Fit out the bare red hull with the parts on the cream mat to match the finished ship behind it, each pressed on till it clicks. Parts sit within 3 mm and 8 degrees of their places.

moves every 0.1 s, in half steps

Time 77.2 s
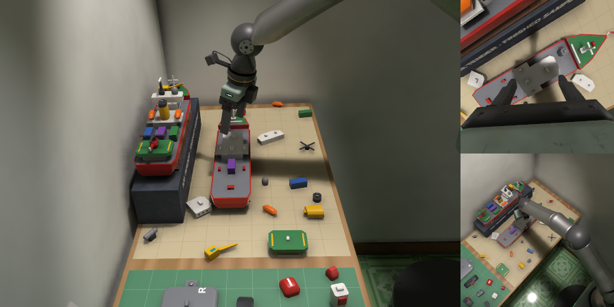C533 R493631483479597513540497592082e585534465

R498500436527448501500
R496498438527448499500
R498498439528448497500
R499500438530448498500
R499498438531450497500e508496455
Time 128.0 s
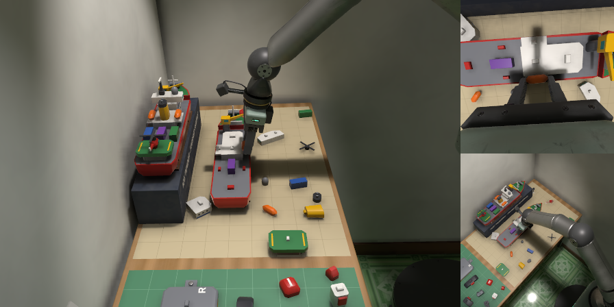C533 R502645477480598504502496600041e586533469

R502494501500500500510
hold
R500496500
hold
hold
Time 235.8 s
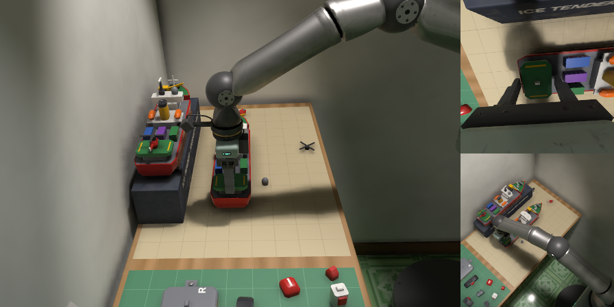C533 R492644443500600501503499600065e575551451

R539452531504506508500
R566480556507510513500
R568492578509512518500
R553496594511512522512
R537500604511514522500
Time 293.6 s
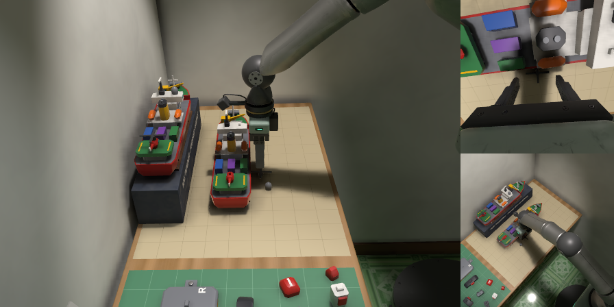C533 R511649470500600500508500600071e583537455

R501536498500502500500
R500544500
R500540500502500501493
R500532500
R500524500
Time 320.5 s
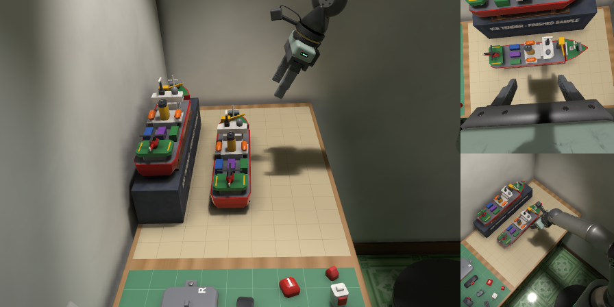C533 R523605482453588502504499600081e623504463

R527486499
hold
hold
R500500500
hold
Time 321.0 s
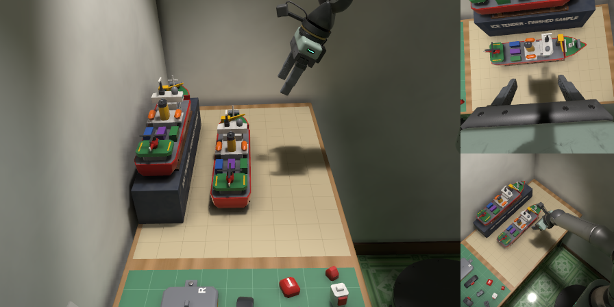C533 R526604482453588502504500600081e626502463

hold
hold
hold
hold
hold
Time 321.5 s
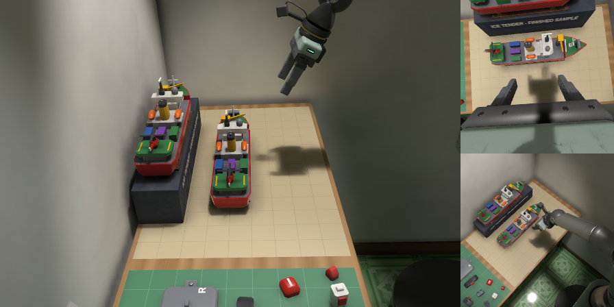C533 R526604482453588502504500600081e627502463

done
